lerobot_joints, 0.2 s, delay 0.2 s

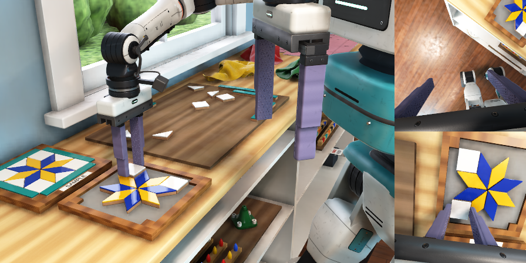R joints 85 33 -102 81 -92 75 -89, 526 -191 37, 0 0 -100, 67 74 0, 43. L joints 102 49 -80 125 108 -101 78, 340 180 252, 0 0 -100, 0 -100 0, 128. Torso joints 335. Base. Camera 571 701 485, -20 -90 -39, -97 22 -2
{"right_j1.pos": 85.3, "right_j2.pos": 33.4, "right_j3.pos": -101.8, "right_j4.pos": 81.1, "right_j5.pos": -91.6, "right_j6.pos": 75.0, "right_j7.pos": -89.3, "right_grip.pos": 34, "left_j1.pos": 102.3, "left_j2.pos": 49.4, "left_j3.pos": -80.3, "left_j4.pos": 125.2, "left_j5.pos": 107.8, "left_j6.pos": -100.6, "left_j7.pos": 78.2, "left_grip.pos": 100, "t1.pos": 334.8, "forward.pos": 0.0, "left.pos": 0.0, "turn_left.pos": 0.0}

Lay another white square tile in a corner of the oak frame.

{"right_j1.pos": 85.2, "right_j2.pos": 33.4, "right_j3.pos": -101.9, "right_j4.pos": 81.3, "right_j5.pos": -91.8, "right_j6.pos": 74.9, "right_j7.pos": -89.1, "right_grip.pos": 46, "left_j1.pos": 102.4, "left_j2.pos": 49.4, "left_j3.pos": -80.3, "left_j4.pos": 125.2, "left_j5.pos": 107.8, "left_j6.pos": -100.6, "left_j7.pos": 78.2, "left_grip.pos": 100, "t1.pos": 334.8, "forward.pos": 0.0, "left.pos": 0.0, "turn_left.pos": 0.0}
